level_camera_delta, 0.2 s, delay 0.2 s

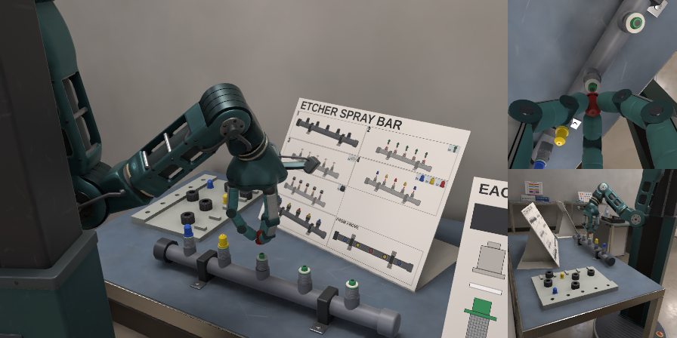R -15 423 776, 0 100 0, -54 0 -84, 10, tips 0 -13 152, 12 7 152, -11 7 152. Base. Camera 556, -2 37 93, 100 6 0

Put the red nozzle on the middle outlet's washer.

R500512500500500500490t500508496i490493494m510494495 B500500500
